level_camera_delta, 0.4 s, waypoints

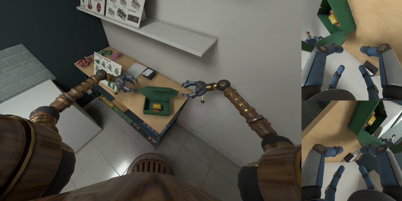R 303 688 587, -75 58 33, -48 -81 33, 80, tips 0 -50 179, 49 0 179, 0 49 179, -50 0 179. L -156 694 642, 79 60 12, -55 78 -29, 80, tips 0 50 179, 49 0 179, 0 -50 179, -50 0 179. Base. Head 5 55. Camera 861, 0 82 57, 100 0 0

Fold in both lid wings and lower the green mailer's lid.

R497499525500501499501t500500500m500500500r500500500 L503491518509501500499t500500500i500500500m500501500r499500500 B500500500
